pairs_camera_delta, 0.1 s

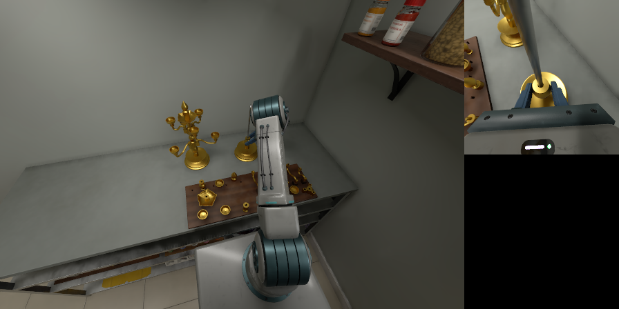R 90 -79 983, -68 41 61, 15 -74 66, 37. Base. Camera 784, 0 -66 -75

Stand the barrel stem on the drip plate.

position x=+0 y=+1 z=+1 rotation rx=+0.0 ry=+0.2 rz=-0.1 grip=+13 | base forward=+0 left=+0 turn_left=+0.0
